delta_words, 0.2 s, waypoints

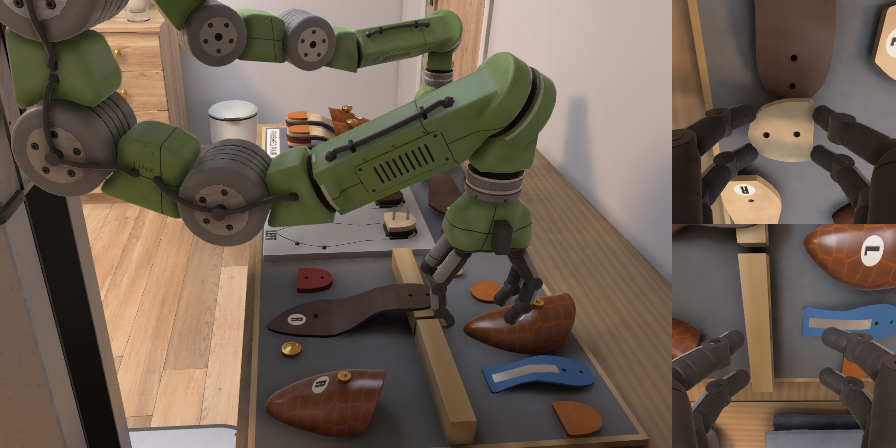R 170 438 601, 0 100 0, 99 0 10, 59, tips 19 -38 147, 18 37 147, -18 37 146, -18 -37 147. L 217 512 1278, 0 100 0, -100 0 -9, 42, tips 19 29 146, 18 -29 146, -18 -29 146, -18 31 147. Base. Camera 565, 0 48 88, 100 -1 0

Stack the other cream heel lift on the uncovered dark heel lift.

R left 1 near 1 tipaway 0 open 1t500500500m500500500r500500500 L left 25 up 32 near 42 tipaway 0 close 15t500495499i500507499m500507499r500492499 B500500500
